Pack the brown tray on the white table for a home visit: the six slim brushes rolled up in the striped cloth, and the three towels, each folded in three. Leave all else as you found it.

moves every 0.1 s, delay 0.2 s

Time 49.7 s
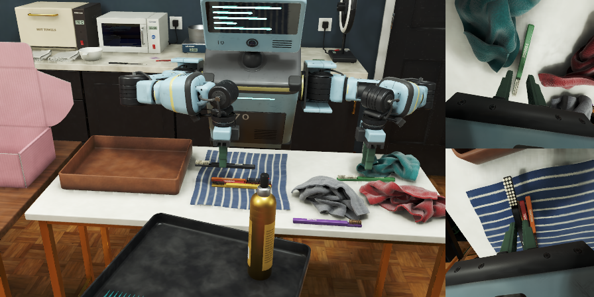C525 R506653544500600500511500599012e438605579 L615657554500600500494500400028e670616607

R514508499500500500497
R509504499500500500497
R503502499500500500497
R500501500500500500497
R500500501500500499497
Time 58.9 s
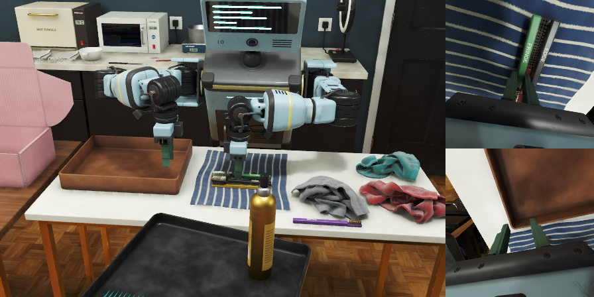C525 R464647537500600500510500599040e413605594 L515665550500600500490500401012e592611559

hold
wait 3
L500498500
L500495500
L500490500
L501486499
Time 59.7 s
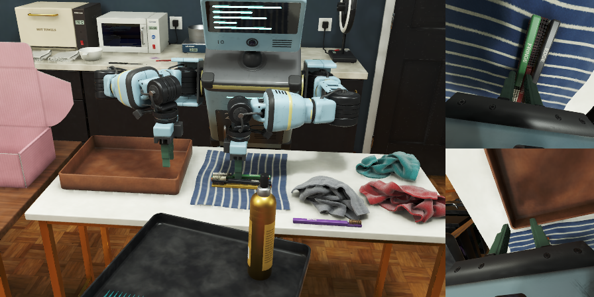C525 R464647537500600500510500599040e413605594 L515664550500600500490500401019e592611559

L504483496
L509482491500500500503e508487502
L516484485
L522485479
L526487475
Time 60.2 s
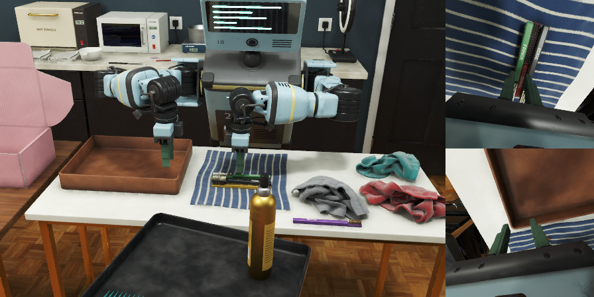C525 R464647537500600500510500599040e413605594 L517657549500600500489500401022e594607560

L529488472500500500505
L531489470
L531490470
L531492470
L531495470e513498502
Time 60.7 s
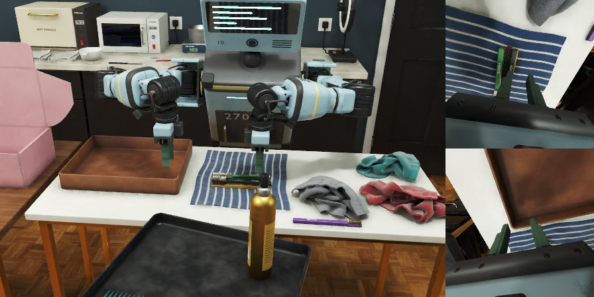C525 R464647537500600500510500599040e413605594 L531650535500600500489500401027e603605561

L532498470e513499503
L531499470e509499501
L532500470
L531501469
L532502469
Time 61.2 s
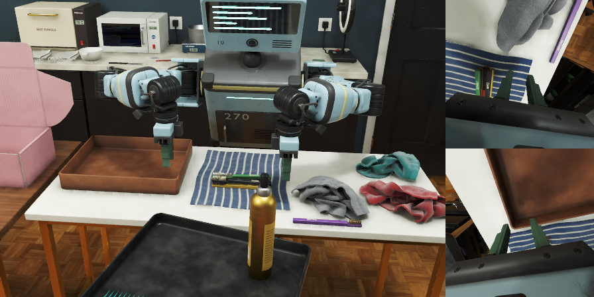C525 R464647537500600500510500599040e413605594 L548647518500600500489500401027e610605562

L531501470
L530502471
L527505474
L522508479
L516509484
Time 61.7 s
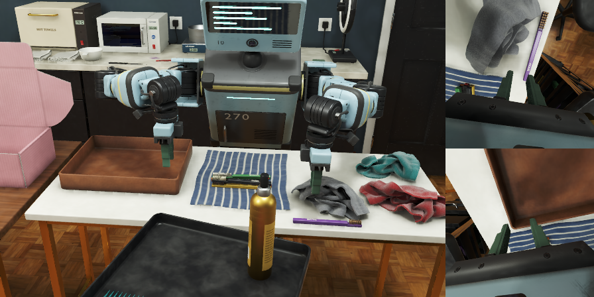C525 R464647537500600500510500599040e413605594 L564648501499600500489500401027e611607562

L509509490500500499500
L505508495
L502505498
hold
hold
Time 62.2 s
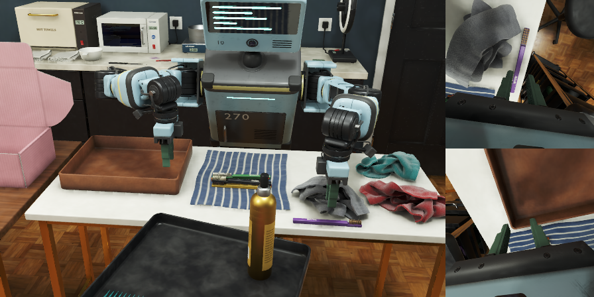C525 R464647537500600500510500599040e413605594 L572652494500600500489500401027e608609561

L499502500
L499504500
L499507501
L500509501e504502501
L500512501e503501500
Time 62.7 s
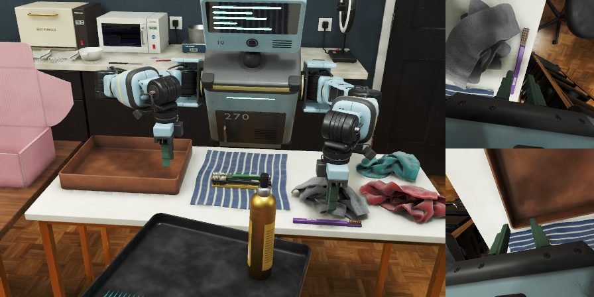C525 R464647537500600500510500599040e413605594 L572654493500600500489500401027e608610561

L500514500e503506500
L499515501e503508500
L499517501
L499515500
L500516501
